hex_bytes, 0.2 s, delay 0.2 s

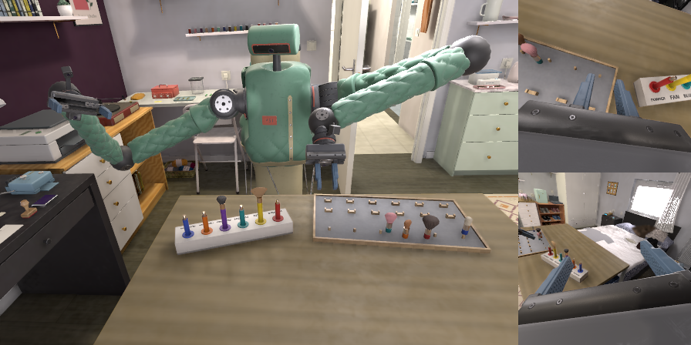R -482 204 805, 66 7 -74, -68 -37 -64, 110. L 169 436 752, -6 64 -77, -100 0 7, 33. Base. Camera 555, -2 46 89, 100 5 0

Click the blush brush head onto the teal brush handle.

8008008008008008000007CA5B383D83C80B7D2B2A800800800
